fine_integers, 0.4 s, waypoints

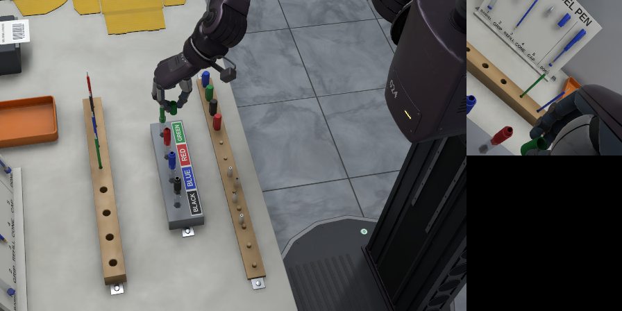R 496 -181 167, 0 1 -100, 100 -5 0, 8, tips 13 27 105, 20 49 105, 5 47 106, -8 35 52, -18 34 46. Base. Camera 670 664 1146, -21 -57 -80, -96 27 6
49572,-18150,16656,-22783,-21577,-54,805,1300,2738,10458,2000,4862,10531,504,4743,10577,-802,3468,5151,-1802,3395,4615,0,0,0

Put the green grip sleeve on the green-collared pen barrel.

51025,-21774,15493,-22812,-21609,-30,0,1300,3313,10311,1960,4684,10477,493,4422,10473,-804,3476,5143,-1788,3398,4606,-15,-5,2
